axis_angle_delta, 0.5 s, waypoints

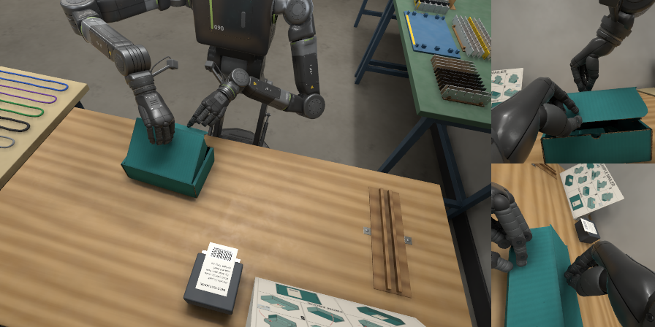R 540 -51 160, 15 -1 -99, 59 80 8, 0, tips 14 46 123, 22 51 126, 5 50 125, -12 50 122, -28 53 109. L 447 -13 141, 63 -52 -57, -75 -22 -63, 0, tips 15 -36 124, 16 -56 126, 6 -44 74, -10 -40 66, -21 -39 60. Base. Camera 974 277 762, -56 -11 -82, -26 96 5

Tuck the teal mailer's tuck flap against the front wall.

right position: -0.5 0.0 -0.4; rotation: 0.24 -0.97 -0.08 1.0; thumb: 0.1 -0.2 0.0; index: 0.0 -0.2 -0.1; middle: -0.1 0.0 0.0; ring: 0.0 0.0 0.0; little: 0.0 0.0 0.0
left position: 1.3 0.0 -2.2; rotation: -0.72 0.68 -0.11 0.1; thumb: 0.0 -0.1 0.1; index: -0.1 -0.1 -0.1; middle: 0.0 0.0 0.0; ring: 0.0 0.0 -0.1; little: 0.0 0.0 0.0
base: 0.0 0.0 0.0
